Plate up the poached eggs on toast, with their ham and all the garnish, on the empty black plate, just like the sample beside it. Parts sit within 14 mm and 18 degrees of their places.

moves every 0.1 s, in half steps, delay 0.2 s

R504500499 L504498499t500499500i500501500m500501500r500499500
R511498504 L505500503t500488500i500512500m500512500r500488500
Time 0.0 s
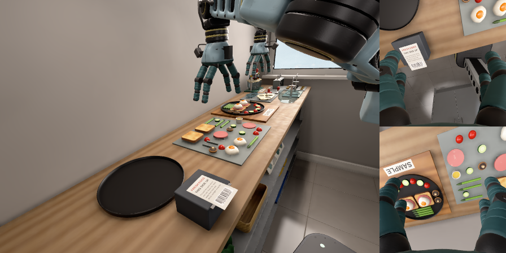C523 R583528484500600500419500442112t519434631i519566631m481566631r481434631e655486462 L516527378500600500581500559111t519566631i519434631m481434631r481566631e538490307

R520498510 L508502509
R542498526 L514504518t500489500i500511500m500511500r500489500
R566500544 L520508529t500489500i500511500m500511500r500489500
R589500562 L522508530t500489500i500511500m500511500r500489500
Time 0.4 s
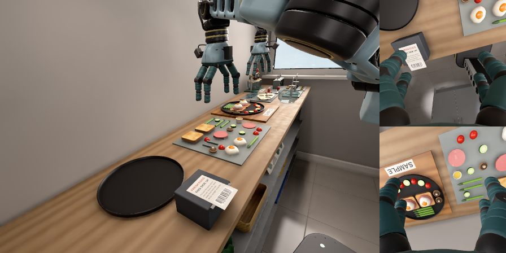C523 R585528486500600500419500441112t519434631i519566631m481566631r481434631e658486463 L516528379500600500581500559092t519554631i519445631m481445631r481555631e539489308

R604500574 L519508527t500489500i500511500m500511500r500489500
R608500575 L514504518t500489500i500511500m500511500r500489500
R603498570 Lt500489500i500511500m500511500r500489500
R584498557 Lt500489500i500511500m500511500r500489500
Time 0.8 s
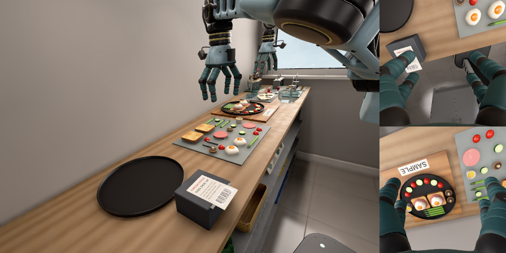C523 R601528497500600500419500441112t519434631i519566631m481566631r481434631e672486469 L519529384500600500581500559067t519541631i519457631m481457631r481543632e539485311

R561498541 Lt500489500i500512500m500512500r500488500
R538500525 Lt500495500i500510500m500510500r500490500
Lt500496500i500505500m500505500r500495500
R509500502 Lt500497499i500503499m500503499r500497499
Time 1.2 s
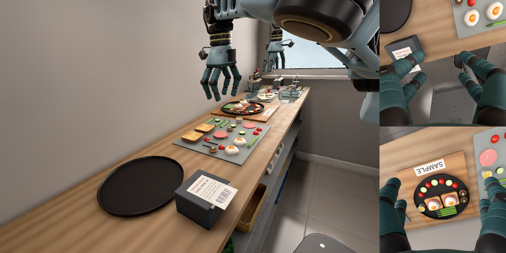C523 R613528506500600500419500441112t519434631i519566631m481566631r481434631e680487472 L519529384500600500581500559041t519528632i519470632m481470632r481530632e539485311

Lt500493498i500508498m500508498r500492498
Lt500499500i500502500m500502500r500498500
hold
hold
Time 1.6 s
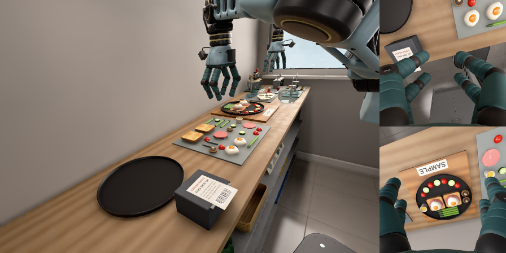C523 R613528506500600500419500441112t519434631i519566631m481566631r481434631e681487472 L519529384500600500581500559031t519523630i519476631m481476631r481524631e539485311

Lm500499500
R504498497 L506498497t500501500r500501500
hold
R506498497
L504498497
hold
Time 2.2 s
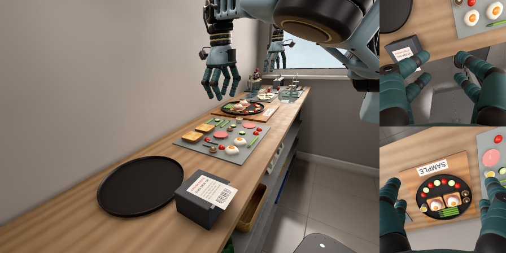C523 R614528506500600500419500441112t519434631i519566631m481566631r481434631e681487472 L519529384500600500581500559035t519526631i519474631m481474631r481526631e539485311

hold
B501501498
B507504488
B517510471
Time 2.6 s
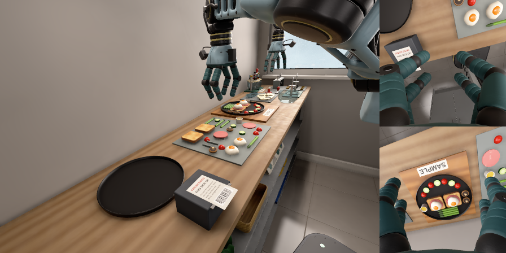C523 R614528506500600500419500442112t519434631i519566631m481566631r481434631e681487472 L519529384500600500581500558035t519526631i519474631m481474631r481526631e539485311

B528515454
B536519442
B539520438
B536519441
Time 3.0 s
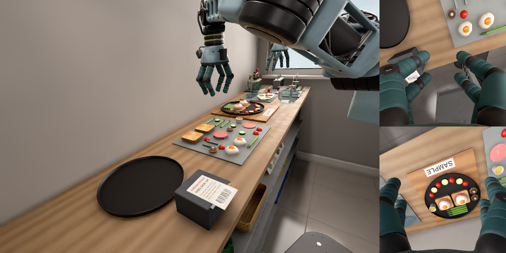C523 R621528514500600500412500452112t519434631i519566631m481566631r481434631e684487473 L513529405500600500587500549035t519526631i519474631m481474631r481526631e523485330

B528516452
B518510469
hold
hold
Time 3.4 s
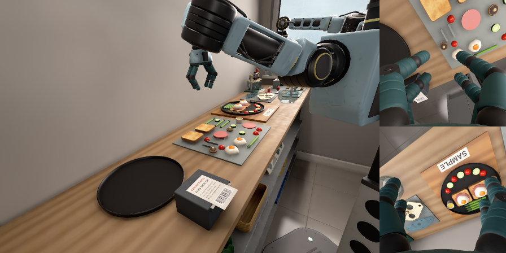C523 R630529525500600500407500464112t519434631i519566631m481566631r481434631e688487473 L507530432501600499593500536035t519526631i519474631m481474631r481526631e508485354

hold
hold
hold
hold
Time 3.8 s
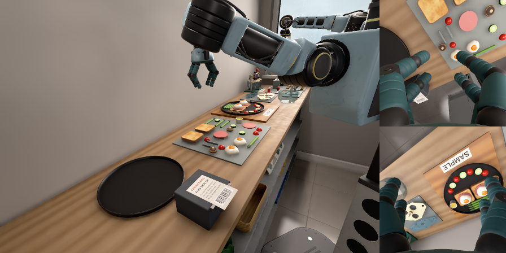C523 R631528523500600500406500465112t519434631i519566631m481566631r481434631e687487474 L509529430500600500593500535035t519526631i519474631m481474631r481526631e508485355

hold
hold
hold
R504506497e496508501 L504504497e501502504
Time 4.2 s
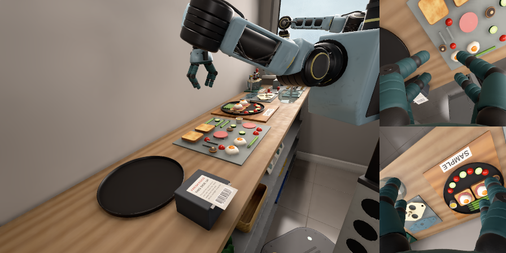C523 R631528524500600500406500465112t519434631i519566631m481566631r481434631e687487474 L508529431500600500593500535035t519526631i519474631m481474631r481526631e508485355

R502520500e494522501 L502520500e501516504
R502540500e496540501 L502538500e501534504
R502554500e496552501 L502554500e498550502
R502564498e498560502 L502564498e498558502
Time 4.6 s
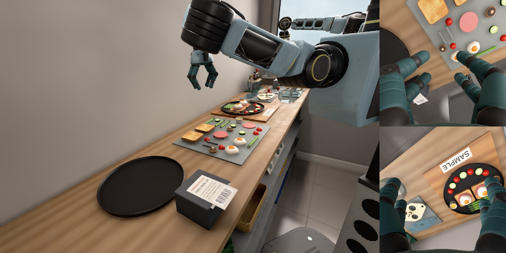C523 R631531524500600500406500465112t519434631i519566631m481566631r481434631e687490474 L508532431500600500593500536035t519526631i519474631m481474631r481526631e508488355

R502564498e498560502 L502564498e498558502
R502558498e498558502 L502558498e500554502
R504552497e496554501 L504550497e500550502
R504540497e494550499 L504540497e503546504
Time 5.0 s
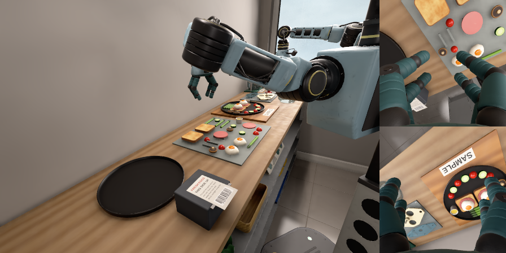C523 R631543524500600500406500465112t519434631i519566631m481566631r481434631e687499474 L508544431500600500593500536035t519526631i519474631m481474631r481526631e507498355

R504526497e494536499 L504524497e503532504
L502510498
hold
hold
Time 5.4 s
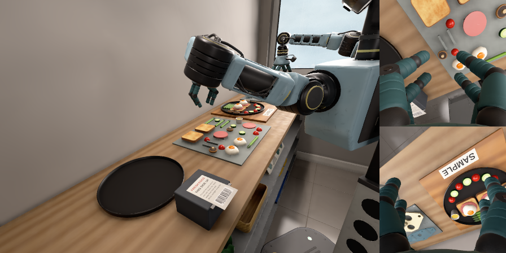C523 R631547524500600500406500465112t519434631i519566631m481566631r481434631e687506474 L508548431500600500593500535035t519526631i519474631m481474631r481526631e508505355

hold
R502500500 L502502500
L501508504506498499500
L498518511511496496500
L498530519519492492500e489532488
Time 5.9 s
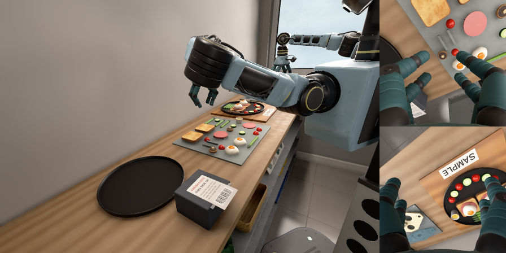C523 R631548524500600500406500465112t519434631i519566631m481566631r481434631e687506474 L508549431501600500593499536035t519526631i519474631m481474631r481526631e508505355

L498544531528490488500e487544486
L502554542536488485500e486558480
L513562559543486481500e484574479
L529566574552486476500e483596485
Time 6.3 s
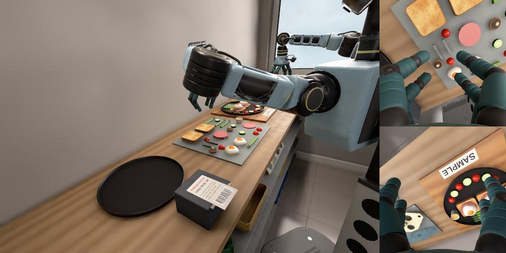C523 R631548524500600500406500465112t519434631i519566631m481566631r481434631e687506474 L507556437506599515591488540035t519526631i519474631m481474631r481526631e505512352

L551564594559488470500e484608491
L579554611568490462500e488628502
L612534627575494455500e494636524
L651502638582500449500e502646542
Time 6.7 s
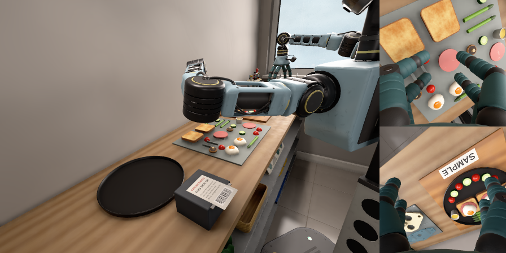C523 R631547524500600500406500465112t519434631i519566631m481566631r481434631e687506474 L515567452520587545584461538035t519526631i519474631m481474631r481526631e503529351

L686456647593508445500e513650567
L698404649609512452500e524642591
L678356641626514476500e534624610
L630332621639508512500e535592615
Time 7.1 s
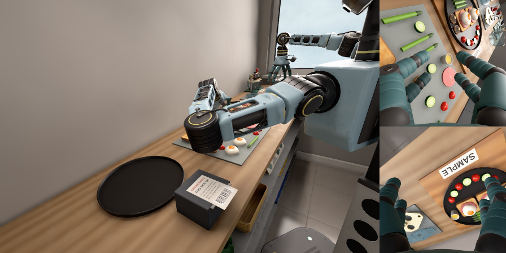C523 R631547524500600500406500465112t519434631i519566631m481566631r481434631e687506474 L542562477542545579567426507035t519526631i519474631m481474631r481526631e504553360

L578332595642498550500e531558608
L546350568640486579500e527530597
L543372541637480598500e523512587
L561398519634480611500e522502583
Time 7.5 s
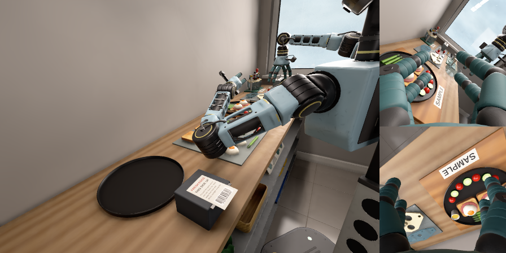C523 R631548524500600500406500465112t519434631i519566631m481566631r481434631e687506474 L559534496542484589578456455035t519526631i519474631m481474631r481526631e509565379

L590428501629486620500e522494581
L621462485626492624500e522486581
L644502474621504627500e522476581
L652544466615514630500e522468579
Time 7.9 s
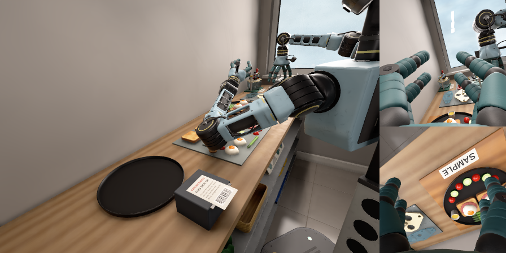C523 R631548524500600500406500465112t519434631i519566631m481566631r481434631e687506474 L572518498557453567581548465035t519526631i519474631m481474631r481526631e513565392

L648584463610526634500e521456577
L629618463600536637500e521446575
L595644465588546640500e523434575
L550658472573554643500e522422569
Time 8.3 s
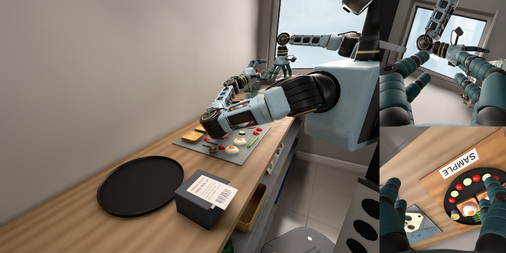C523 R631548524500600500406500465112t519434631i519566631m481566631r481434631e687506474 L601533490595485528510598518035t519526631i519474631m481474631r481526631e517559405

L496658480553556647500e523406567
L441638491536550646500e524400559
L394604500521540641500e524394548
L367564506511528630500e526402540
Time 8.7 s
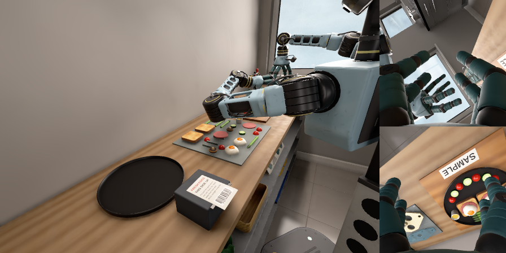C523 R631548524500600500406500465112t519434631i519566631m481566631r481434631e687506474 L602558486587549506455573552035t519526631i519474631m481474631r481526631e520546416

L355526508503516618500
L361496509499508602500
L375476506498500584500
L399468503498496565500
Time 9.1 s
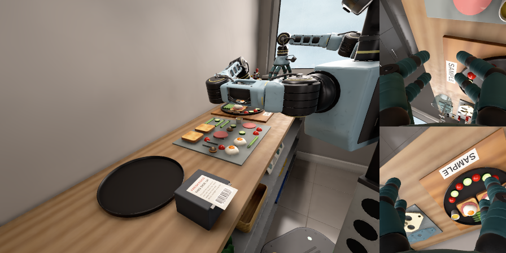C523 R631548524500600500406500465112t519434631i519566631m481566631r481434631e687506474 L578567488535594501427527563035t519526631i519474631m481474631r481526631e524530420

L424470498497496549500
L453478497498496533500
hold
L493494497
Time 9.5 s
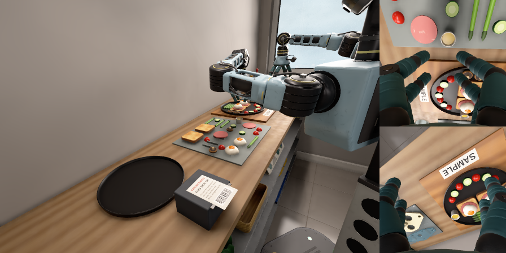C523 R631548524500600500406500465112t519434631i519566631m481566631r481434631e687506474 L562563489503600500421502561035t519526631i519474631m481474631r481526631e526521421

L500498498
hold
hold
L502512498
L502528498
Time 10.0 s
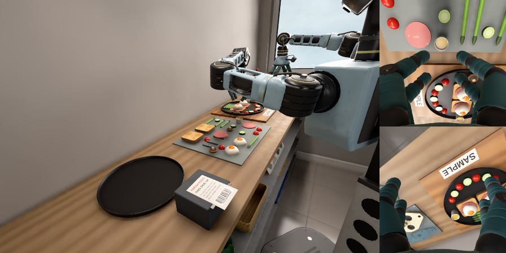C523 R631548524500600500406500465112t519434631i519566631m481566631r481434631e687506474 L561562489500600500420500560035t519526631i519474631m481474631r481526631e527521421

L499558496
L499584496
L499602496
L499604496500502500500
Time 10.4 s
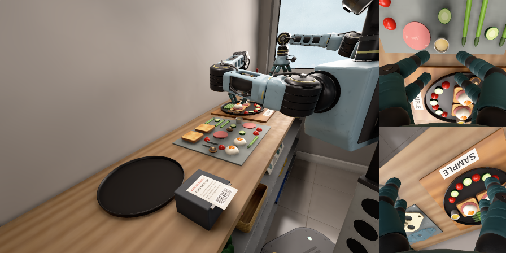C523 R631548524500600500406500465112t519434631i519566631m481566631r481434631e687506474 L561570489500600500420500561035t519526631i519474631m481474631r481526631e525524421

L499584496
L501558496
L502530498
hold
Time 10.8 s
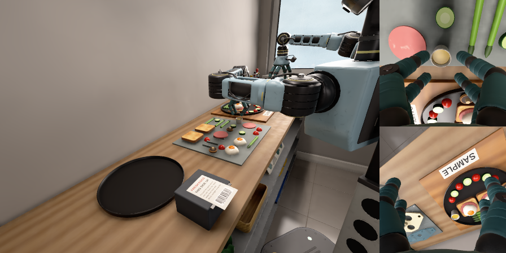C523 R631548524500600500406500465112t519434631i519566631m481566631r481434631e687506474 L561586489500600500421500561035t519526631i519474631m481474631r481526631e524531421

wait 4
L499500496
L497500496
hold
hold
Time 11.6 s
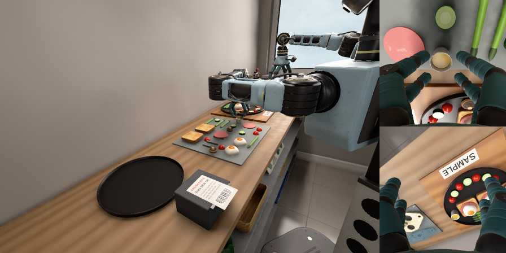C523 R631548524500600500406500465112t519434631i519566631m481566631r481434631e687506474 L561587489500600500421500561035t519526631i519474631m481474631r481526631e524532421

hold
L504504497
L506512499
L508522500
L506530501
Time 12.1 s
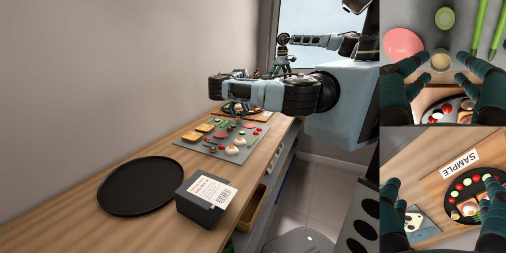C523 R631548524500600500406500465112t519434631i519566631m481566631r481434631e687506474 L561588489500600500421500561035t519526631i519474631m481474631r481526631e524532421

L506528499
L502524498
hold
hold
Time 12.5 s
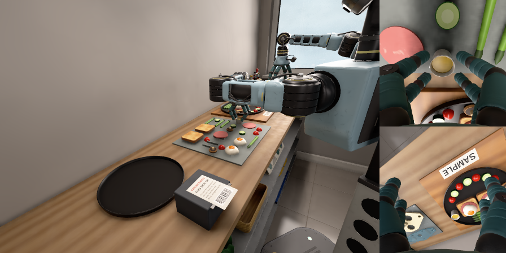C523 R631548524500600500406500465112t519434631i519566631m481566631r481434631e687506474 L562593489500600500421500561035t519526631i519474631m481474631r481526631e525534422

hold
L502500498
hold
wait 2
Lt500495500i500506500m500505500r500494500
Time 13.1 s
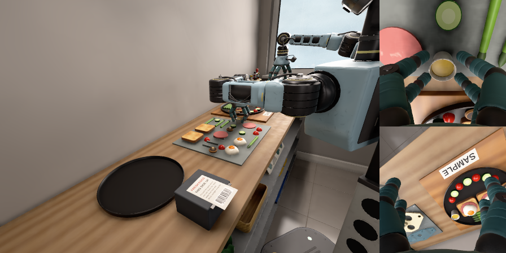C523 R631548524500600500406500465112t519434631i519566631m481566631r481434631e687506474 L562594489500600500421500561035t519526631i519474631m481474631r481526631e525535422

hold
Lt500495500i500506500m500505500
Lt500495500i500506500m500505500r500494500
Lt500495500i500506500m500505500r500494500
Lt500495500i500506500m500505500r500494500
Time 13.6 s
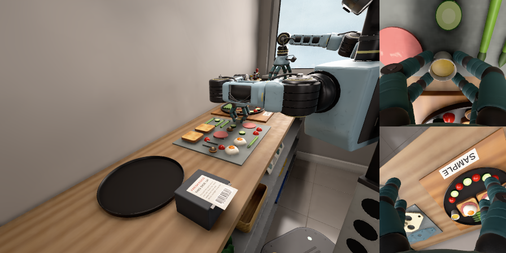C523 R631548524500600500406500465112t519434631i519566631m481566631r481434631e687506474 L562594489500600500421500561023t519520631i519481631m481480631r481520631e525535422

Lt500494500i500506500m500505500r500494500
Lt500499500i500501500m500505500r500499500
Lt500498499i500504498m500502499r500497499
Lt500495498i500510496m500507497r500492497
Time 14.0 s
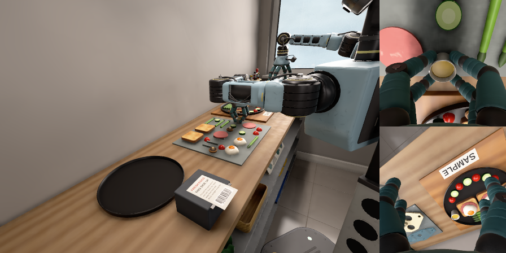C523 R631548524500600500406500465112t519434631i519566631m481566631r481434631e687506474 L562594489500600500421500561016t519516632i519484632m481484631r481516632e525535422

L500498498r500491496
L500488498i500507497m500505498r500493497
L499474496i500507498
L492456491r500494498
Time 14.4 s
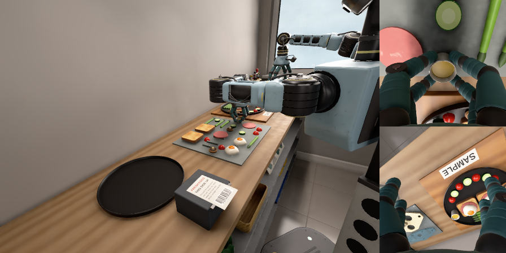C523 R631548524500600500406500465112t519434631i519566631m481566631r481434631e687506474 L562594489500600500421500561014t519516631i519485631m481485631r481515631e525535422

L482444481
L462444463502498500500
L440456442
L420474424500496498500i500508497m500506498r500493498
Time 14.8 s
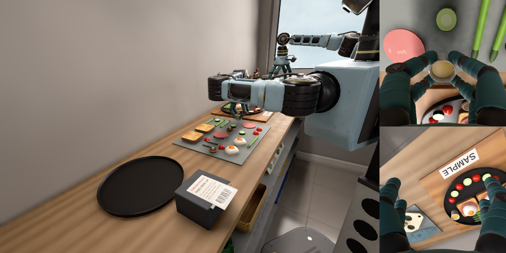C523 R631548524500600500406500465112t519434631i519566631m481566631r481434631e687506474 L559586487500600500421500561014t519515631i519485632m481485631r481515631e522531419

L408486412i500509497m500507498r500492498
L402496407t500495498i500510496r500491497
L400498405498498500500
L400500405498496500500
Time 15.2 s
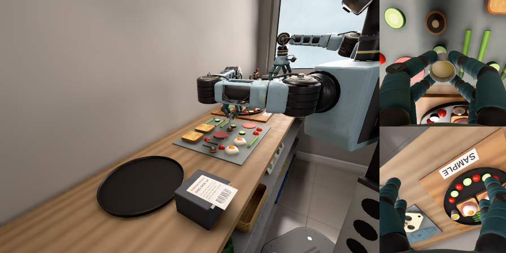C523 R631548524500600500406500465112t519434631i519566631m481566631r481434631e687506474 L544582474501600501420500560013t519515631i519485631m481485631r481515631e510531404

L400500405m500508497
L400500405498496500500
L400500405
L400500405498496500500
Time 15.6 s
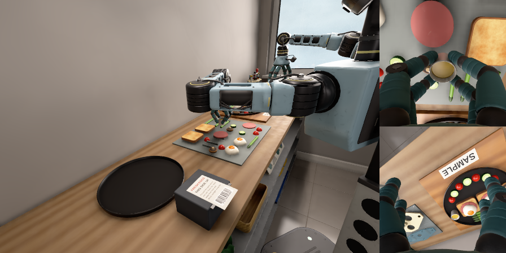C523 R631548524500600500406500465112t519434631i519566631m481566631r481434631e687506474 L527582458501600501419500558012t519515631i519486631m481485631r481515631e502531385

L402500407
L402500407498496500500
L402498407
L402498405498496502500
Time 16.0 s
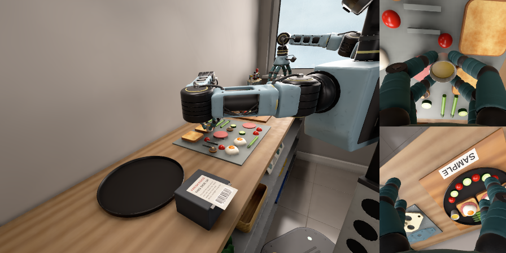C523 R631548524500600500406500465112t519434631i519566631m481566631r481434631e687506474 L510583443501600501418501557012t519515631i519486631m481485631r481515631e500532366

L402498407
L402498407498496502500
L402500407
L402498407500496500500
